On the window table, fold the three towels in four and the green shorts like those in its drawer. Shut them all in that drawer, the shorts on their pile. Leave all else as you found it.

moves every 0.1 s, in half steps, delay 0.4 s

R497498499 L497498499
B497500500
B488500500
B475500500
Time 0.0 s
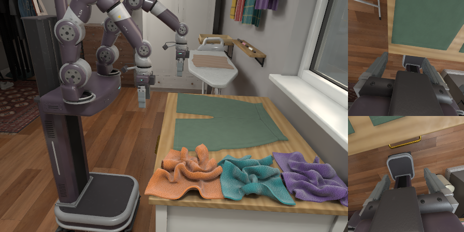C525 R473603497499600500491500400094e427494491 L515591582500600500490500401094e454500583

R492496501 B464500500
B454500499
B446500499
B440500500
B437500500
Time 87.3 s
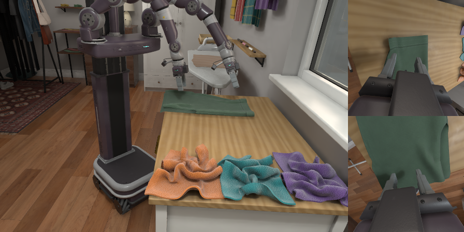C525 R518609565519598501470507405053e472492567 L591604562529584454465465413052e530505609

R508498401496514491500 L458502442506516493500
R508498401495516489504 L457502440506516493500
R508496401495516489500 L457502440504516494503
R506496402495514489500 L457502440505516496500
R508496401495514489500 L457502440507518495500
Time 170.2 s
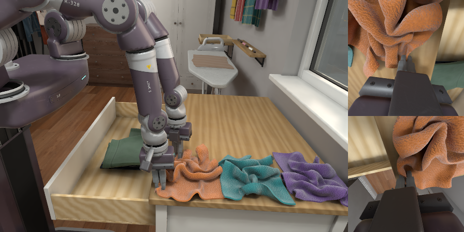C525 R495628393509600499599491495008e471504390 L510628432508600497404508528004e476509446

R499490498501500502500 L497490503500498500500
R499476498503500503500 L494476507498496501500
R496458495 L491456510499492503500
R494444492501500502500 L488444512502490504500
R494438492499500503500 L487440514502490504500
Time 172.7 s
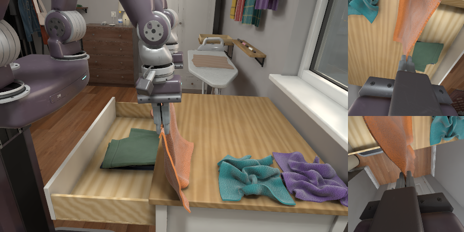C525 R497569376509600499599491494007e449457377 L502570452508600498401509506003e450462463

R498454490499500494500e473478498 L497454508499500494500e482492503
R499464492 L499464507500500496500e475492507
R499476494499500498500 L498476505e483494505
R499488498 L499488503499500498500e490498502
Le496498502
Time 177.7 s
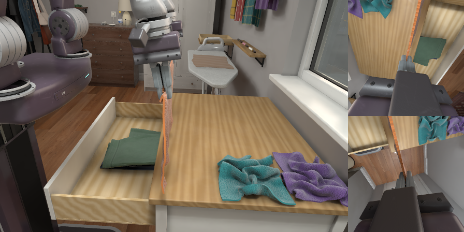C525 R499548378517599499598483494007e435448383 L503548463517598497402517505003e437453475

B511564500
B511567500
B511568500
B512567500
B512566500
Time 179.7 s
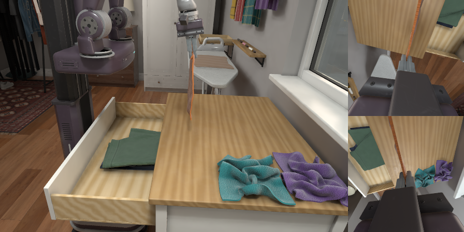C525 R522548481517599499598483494007e458448484 L527548565517598497402517505003e460453576

hold
hold
R497498499
hold
hold
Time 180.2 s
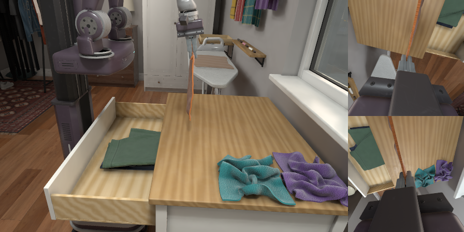C525 R522548480517599499598483494007e458448484 L527548565517598497402517506003e460453576

hold
hold
hold
hold
R485502500 L486502502
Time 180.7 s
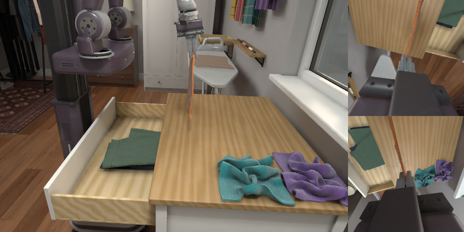C525 R522548480517599499598483494007e458448484 L527548565517598497402517506003e460453576

R470504502501500502500 L472506501501500502500
R458506503e491500499 L457508501e483488501
R450510504499500503500e475496502 L449508502500500504500e481484502
R447512503499500503500e473496503 L446512501e481486502
R448516505500500504500e477498501 L446516501500500504500e483490501
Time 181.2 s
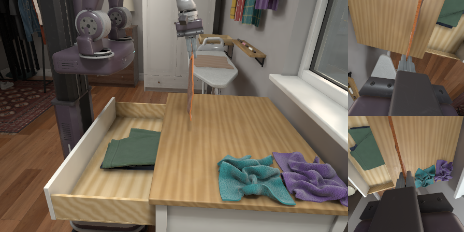C525 R521549480517599499598483494007e457447484 L526548565517598497402517505003e459452576

R453524503e486498502 L452524501e489494500
R461532501e496502502 L461532501e496502500
R485536500e517508499 L483538501e514510496
R508538499501498497500e537514499 L506538499499500498500e531514496
R528536499500498496500e545518498 L526536500500500496500e541518493
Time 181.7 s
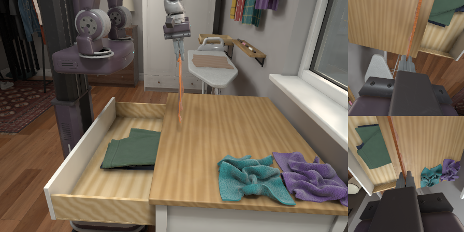C525 R508552481514599499599485494007e450446484 L513552565514599497401514506003e454449576

R539532499e549518498 L537534499e545520494
R540530498500500496500 L540530498500498496500e545522494
R542528497499500494500 L541528500499498494500e545520494
R542526497499500494500 L543526499499500494500
R543524499499500494500 L543524499499500494500
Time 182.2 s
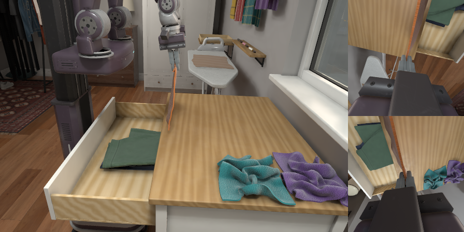C525 R507561482515599499599485495007e456449484 L511561565515599497401515506003e459452575

R543522499 L543524499499500494500
R545522498500500496500 L546522500499500494500
R544524496499500494500 L546522500499500494500
R544524496499500494500 L545524498499500494500
R542524497499500494500 L543526499499500494500
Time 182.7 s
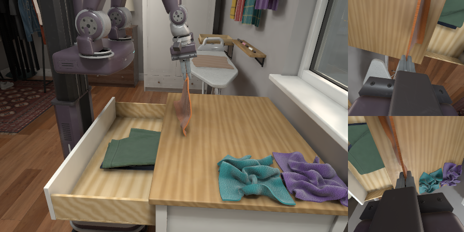C525 R519570481519598499598481495007e469455483 L523570564518598497402519505003e471458574

R540526498499500494500 L541526500499500494500
R540530498499500494500 L539528501499500494500
R539532499499500494500 L539532499499500494500
R539532499499500494500 L539534499499500494500
R536532498499500494500 L537532499499500494500
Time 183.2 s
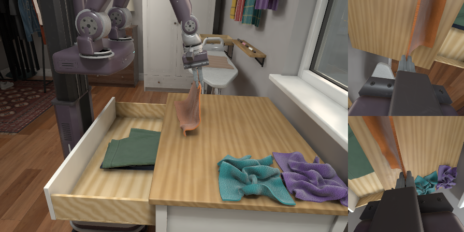C525 R531577480523597499597477495007e479463483 L536577564523597496403523505003e482465573

R536532498501500493500 L537532499499500494500
R536532498501500493500 L537534499501500493500
R536532498499500494500 L535534500501500493500
R536534498499500494500 L534534498499500492500
R530532498499500494500 L530532500
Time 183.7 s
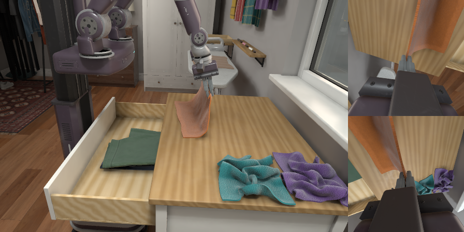C525 R542587480527596498596473495007e489472482 L547587563527596496404527505003e491474572

R523528499499500494500 L524528501499500494500
R517520499 L518520501
R511512500498500496500 L512512502
R504504500 L507504501
R500500500
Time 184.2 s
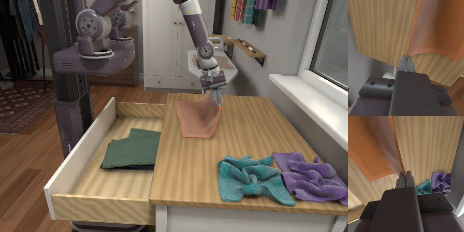C525 R552596479532595499595468495007e496482482 L557597563531595495405532505003e498485571

L498498501
hold
hold
hold
R496508502500500496500 L494496501499500494500
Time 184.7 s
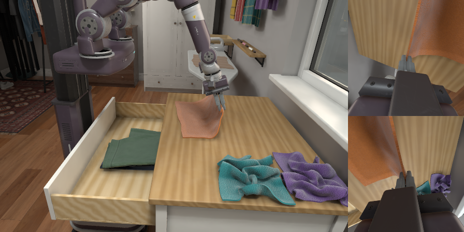C525 R555600479534594498594466495007e498486482 L560600562533594495406533505003e500489571

R494520502500500489500 L487494501497498488500
R492524501498498486500 L477492501498498486500
R487520499497498484500 L468492501497498484500
R480514500497498484500 L459494500496498485500
R475510502497498484500 L455494502496498486500
R474508500498498486500 L453496503496498486500
R474506500499498487500 L452498501495498489500
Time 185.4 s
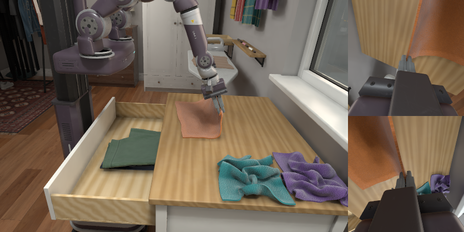C525 R555604479540592498592460496007e499489482 L557599563540592494408540504003e498487571

R474508500497498488500 L454500500495498489500
R474510500497498488500 L457504501497498488500
R476510499497498488500 L457510501495498489500
R476508499498498490500 L459514500496498491500
R477508501498498490500 L458518503496498491500
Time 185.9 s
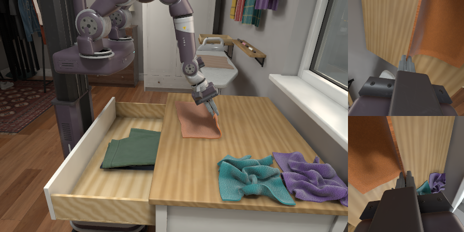C525 R549607479552585497585448498007e498491482 L546598563552585492414552500003e493484572

R474510500498498490500 L458520503496498491500
R474510500498498490500 L460522502496498491500
R474510500499498492500 L461522501496498491500
R474514500499498492500 L463522501496498491500
R476516499496498491500 L465524500496498491500
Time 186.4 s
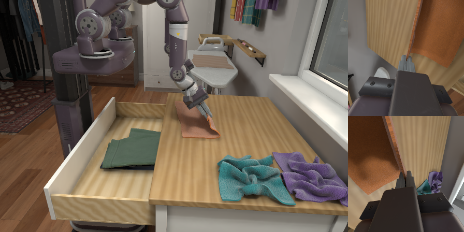C525 R542610480561580496580439501007e497495482 L534602563560580490420560496003e491487571

R476516499496498491500 L465528500495498493500
R477516501499498492500 L466530502495498493500
R477518501499498494500 L468530501495500493500
R476520499498500496500 L468530501498500494500
R476522499498500496500 L468532501498500496500e508548494
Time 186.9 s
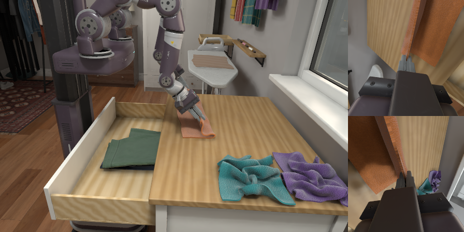C525 R536614480567574496574433504007e498502482 L524608563566574488425566493003e491497570

R476522499 L470532500
R480520498501500497500 L474530500499500498500
R482516499 L477526503
R485514500499500498500 L482520503
R491510499 L487514501498500501500
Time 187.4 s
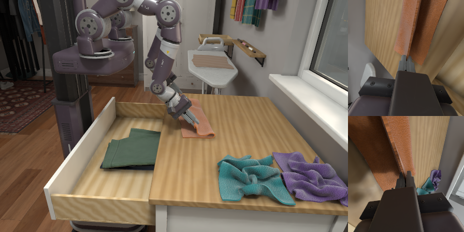C525 R529619480571571496571429506007e498510482 L516617564570570486428569490003e492510569

R496504500 L494508501
L496504502500500500500
hold
hold
R493496499500500500508 L498496501500500500510
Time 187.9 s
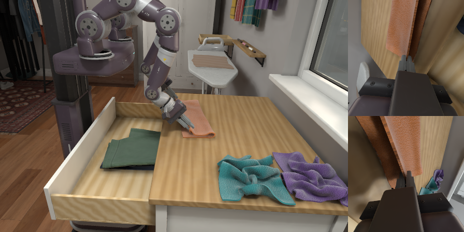C525 R525624480572569496570428506007e498516482 L511623564570569485429570489003e492518568

R488492498500500500521 L496494502500500500521
R485490500 L496494502
R480488500500500500510 L494492501500500500506
R478486499 L487490499
R471488497500500500507 L481488497500500500505
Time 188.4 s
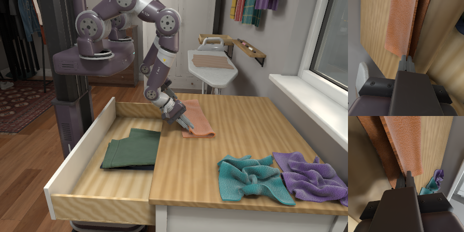C525 R525624480572569496570428506007e498516481 L510623564570569485429570489010e492518568

R463484496 L475484498
R462480497 L478486499
R474488500 L489492500
R492496501
hold
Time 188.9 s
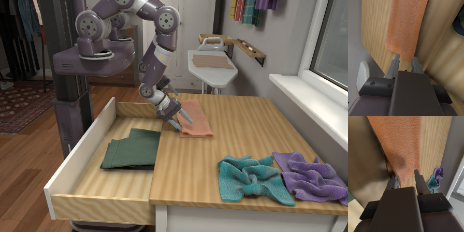C525 R519621480572570496570429506045e496515481 L508621564570570485429570489035e491517567

hold
hold
hold
R496498500
hold
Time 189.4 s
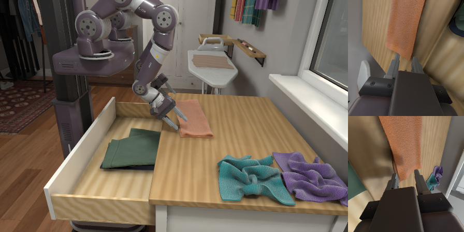C525 R514619479572570496570429506045e495514480 L505619564570570485429569490035e490516566

R497500499
hold
hold
R498498501
R498496501498502501500 L502494499498498501503
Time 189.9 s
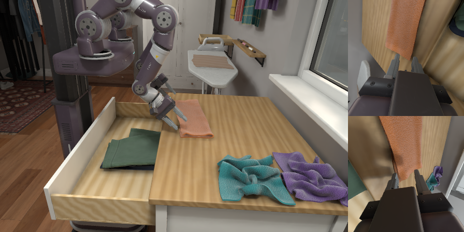C525 R514619479572570496570428506045e495514479 L505619563570570485429569490035e490516566

R499494498 L506486498494494507500
R501492497500502504500 L512478497490490513505
R502488495499502507500 L518470497487486516500
R502486495499502507503 L519468494486482517504
R502486495501502506500 L515472494486478517500
R504486494501500506500e504474494 L512480493485478515500
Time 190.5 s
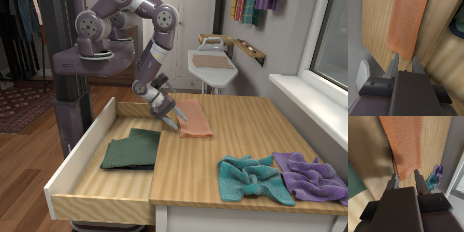C525 R514618479571570495570429506045e495513480 L506618563569571485428568487038e491513566

R504486494499500507500 L509488490483478512500
R504486494499502509500 L506494489482478510503
R504486494501502508500 L504496489482478508500
R501486493501502506503 L504494489482478508500
R503486492499502507500 L502496488482476508500
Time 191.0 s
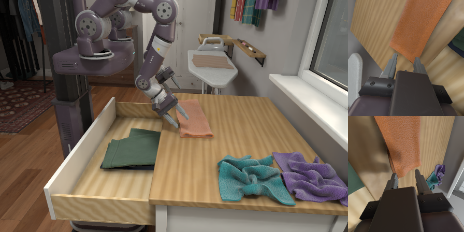C525 R515615477567574494575434505048e495506479 L511611561560579486422553465046e491498566

R505486491499502509500 L503496488482476508504
R505488491501502508500 L505496487483478507500
R504488489501502506500 L503496488484478509500
R504488489501502506500 L502496490484476509500
R504488489499502509500 L502496490484476509504
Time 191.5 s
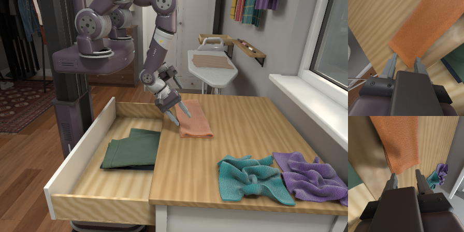C525 R516612475561579493579439504051e495499478 L512610558556581485429538441049e491495564

R504488489499502509500 L503496488482476510500
R504486489501502506500 L503494488482476510500
R504488489501502506500 L504494489484476509500
R506488489499502507500 L504496489486476508503
R506488489499502507500 L504496489486476508500
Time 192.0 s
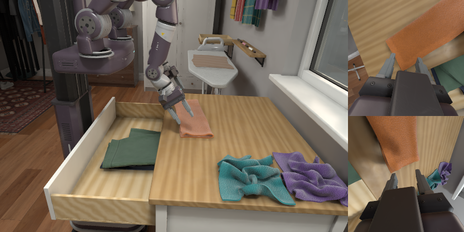C525 R518609472555583492584446503051e494492476 L514609555553584485442522421057e490492562

R506486489501502506500 L504496489484476509500
R504488489501502508500 L504496489484476509500
R504488489501502508500 L504496489486474508504
R506486489501502506500 L504496489486474508500
R506486489501502506503 L503494488486476508500
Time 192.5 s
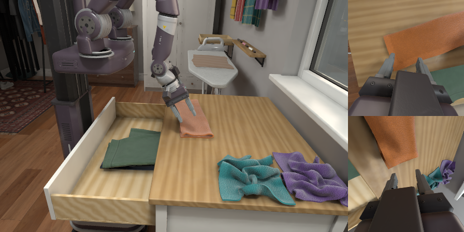C525 R520606469549587491587451501051e492486475 L515609551549586484462505408060e490490560

R504488489501502508500 L503496488486476508500
R504488489501500508500 L504496489486474508503
R504488489501500506500 L504496489487474510500
R504488489499502507500 L504496489487474510500
R504486489499502509500 L502496490489474509500
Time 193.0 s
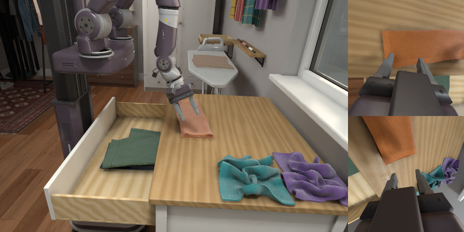C525 R522603466542590491590457499054e490482473 L517608548546587483485489402064e489488559

R504486489501502508500 L507500480492480512506
R506486489501502506500 L512508462497490519500
R506488489501500508500 L515514450504500524504
R506488489501500508500 L516516445509508527500
R503490492501502506500 L515514454511510521504
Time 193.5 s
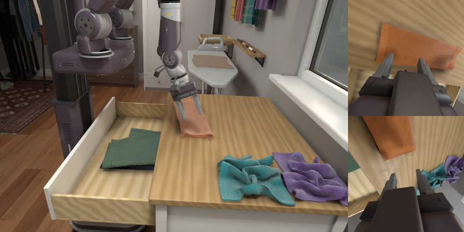C525 R523600463535593491594465498054e489478471 L518607545542589484512477403067e489486557

R502492495502502504500 L511510469508508514500
R501492497501500502500 L507506475505506511500
R499492498501500502500 L506504478504504509500
R499494498 L504504479504504509500
R500494496502500504500 L507508475507506510504
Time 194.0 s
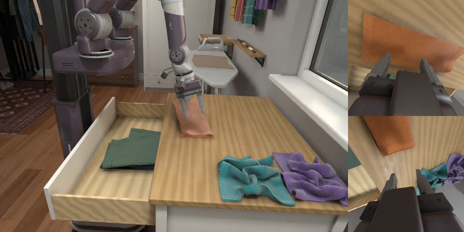C525 R525597460528596492596471496054e488476470 L522611532523597489516485403081e491489549

R503490492501500506500 L512516462511508515500
R505488491501502506500 L514528457512508519500
R505490491501502506500 L509542466509506516500
R503492492501500506500 L505550481504504509500
R500492496 L501544493
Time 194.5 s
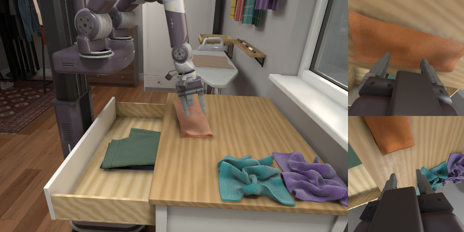C525 R525596458526596493596474496054e487475469 L524613526512599493512491401085e494492545

R499492498501500502500 L498530501
L497512503499500498500
hold
hold
hold
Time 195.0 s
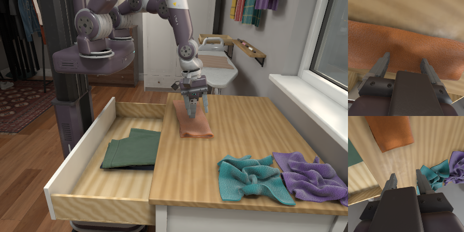C525 R527594456521598494598479495054e487474468 L527625518500600500508500400085e497507538

hold
hold
R500498504
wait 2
L497504503
L497506503
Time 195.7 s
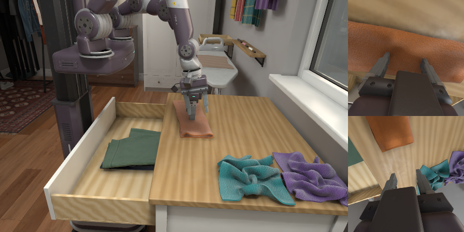C525 R527594456520598494598480495054e487474468 L527626518500600500508500400085e497509538

L499504503
hold
hold
L499504503500500500490
L497504503500500500490
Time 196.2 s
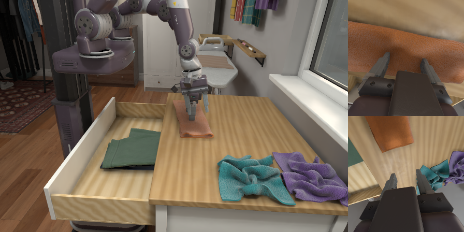C525 R527594456520598494598480495054e487474468 L527627518501600500508500400085e498509538

L497502503
hold
L499502503500500500490
L499502503500500500490
L499502503500500500491
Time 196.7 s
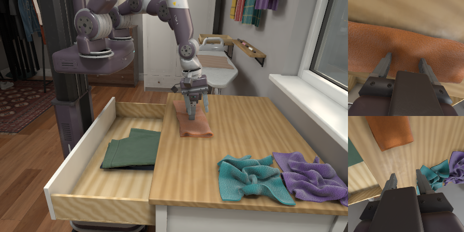C525 R527594456520598494598480495054e487474468 L527627518501600500508500400075e498509538

hold
hold
hold
L498502501500500500490
L498504501500500500490
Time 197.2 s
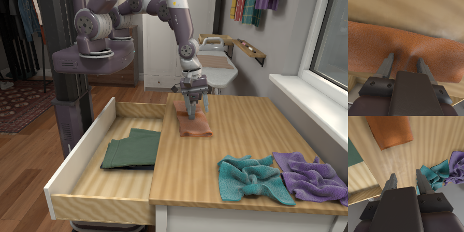C525 R527594456520598494598479495054e487474468 L527627518500600500508500400057e498509538

hold
hold
L497502503500500500491
hold
hold
L498502501
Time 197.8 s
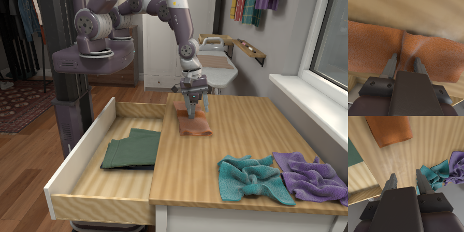C525 R527594456520598494598479495054e487474468 L527627518500600500508500400048e498509538

L498502501500500500490
L498504501500500500490
hold
hold
L499502503500500500490
